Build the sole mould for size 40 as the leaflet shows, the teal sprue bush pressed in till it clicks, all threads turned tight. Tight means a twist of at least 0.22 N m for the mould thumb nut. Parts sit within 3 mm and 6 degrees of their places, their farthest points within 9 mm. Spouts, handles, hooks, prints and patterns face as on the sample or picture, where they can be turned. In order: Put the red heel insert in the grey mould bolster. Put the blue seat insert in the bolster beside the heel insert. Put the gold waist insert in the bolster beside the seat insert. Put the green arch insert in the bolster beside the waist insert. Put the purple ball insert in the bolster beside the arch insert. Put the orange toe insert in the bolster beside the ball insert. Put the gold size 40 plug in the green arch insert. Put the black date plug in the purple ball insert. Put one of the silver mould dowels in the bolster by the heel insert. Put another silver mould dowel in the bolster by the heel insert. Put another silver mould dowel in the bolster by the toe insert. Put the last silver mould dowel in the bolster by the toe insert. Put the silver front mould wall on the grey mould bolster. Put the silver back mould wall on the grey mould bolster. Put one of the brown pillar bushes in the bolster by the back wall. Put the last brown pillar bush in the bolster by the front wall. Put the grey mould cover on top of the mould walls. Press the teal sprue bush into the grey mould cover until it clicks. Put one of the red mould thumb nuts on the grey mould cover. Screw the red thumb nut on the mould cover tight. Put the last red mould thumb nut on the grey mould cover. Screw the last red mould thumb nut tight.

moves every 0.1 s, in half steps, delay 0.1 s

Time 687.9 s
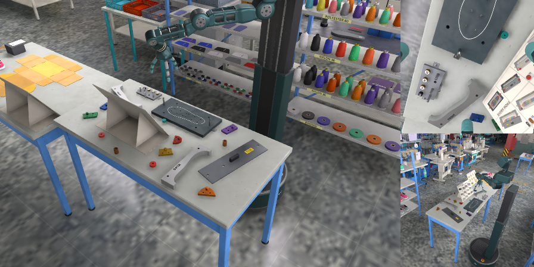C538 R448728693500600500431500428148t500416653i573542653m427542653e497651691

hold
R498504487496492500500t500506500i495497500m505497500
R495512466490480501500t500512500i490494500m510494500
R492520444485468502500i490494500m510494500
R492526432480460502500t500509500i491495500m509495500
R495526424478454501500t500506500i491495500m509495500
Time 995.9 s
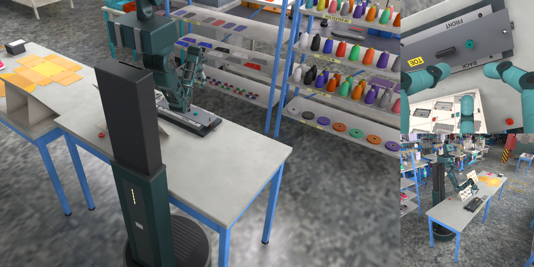C538 R490723662500600505506505400047t500468652i527516653m472516653e476716605

R475398547514494499500
R447422560513486501500
R422448562507478501500
R408478553497474500500
R410500538490474499500
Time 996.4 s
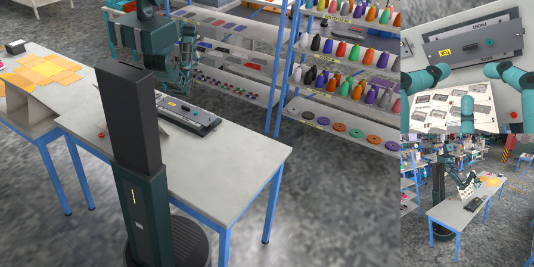C538 R478702675499599514518514403047t500468652i527516653m472516653e472705621

R429508526490480499500
R454506516493486499500
R481504507
R496502502
hold
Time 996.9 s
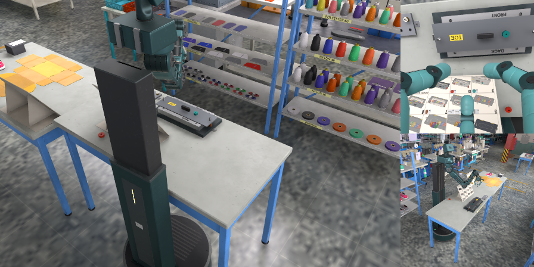C538 R464704680499600507531506405047t500468652i527516653m472516653e466703625

hold
B499500501
B492500506
B479500517
B465499530
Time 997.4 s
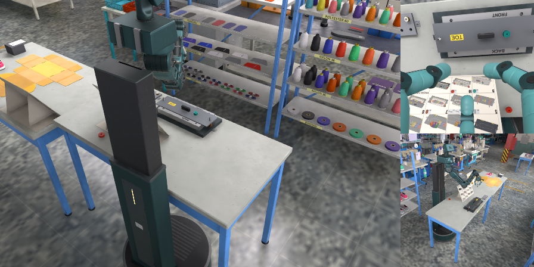C538 R462704679499600507532507405047t500468652i527516653m472516653e462703622

R490494488 B452498541
B443498547
B439497549
R499498496 B439497550
B443497546
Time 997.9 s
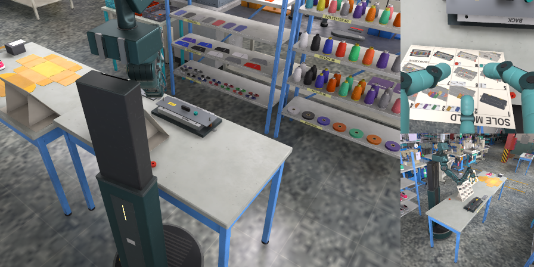C538 R426703655498600507546507412047t500468652i527516653m472516653e435703598

B451498539
B464499529
B478499518
R505504508 B493500509
B510500513
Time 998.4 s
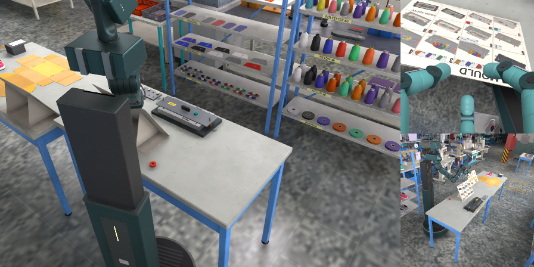C538 R404703634497600507556507418047t500468652i527516653m472516653e422703582

B528500528
B542501546
R498506513 B552502558
B555503563
R495502503 B553503560
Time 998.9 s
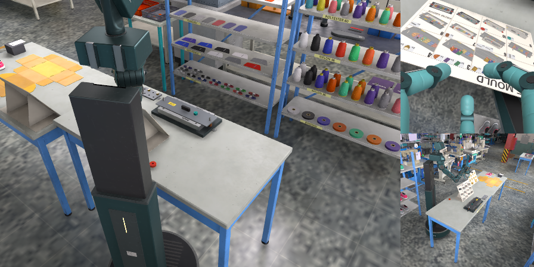C538 R392704649496600506567507426047t500468652i527516653m472516653e414703602

B545502550
B532501534
B515501517
R505494490
hold
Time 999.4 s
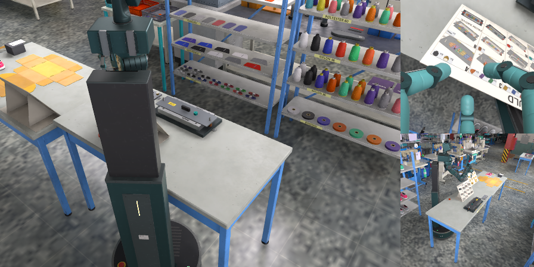C538 R376704662496600505576506435047t500468652i527516653m472516653e407703614

hold
hold
hold
hold
hold
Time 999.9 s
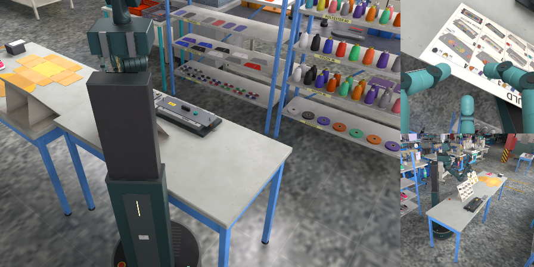C538 R377704660495600505576507435047t500468652i527516653m472516653e407703614

hold
R484482495506494505500
R465470494511486509500
R440468476512472511500
R423478453509458510500
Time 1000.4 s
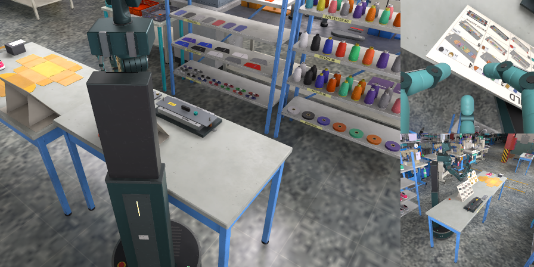C538 R372700659491599510580513441047t500468652i527516653m472516653e405702614

R419500433507448504500
R429528426505444496500
R450560434503444489500
R471588448500444481500
R488606466501446477500
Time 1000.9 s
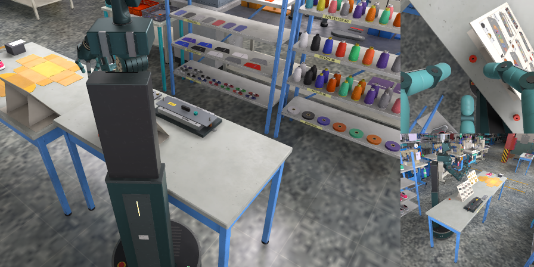C538 R354706643489599509598512486047t500468652i527516653m472516653e399708604

R495610476503446476500
R500612481507446475500
R502612479509444474500
R506610477509444474500
R507610475509444474500
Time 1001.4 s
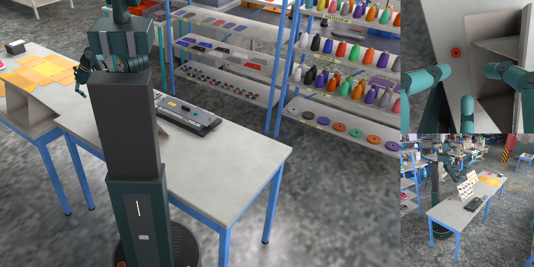C538 R354736636507599514593488535047t500468652i527516653m472516653e402715593

R513608473505446475500
R518606469503450476500
R516596472502458480500
R511584476502466487500
R504562486502478493500
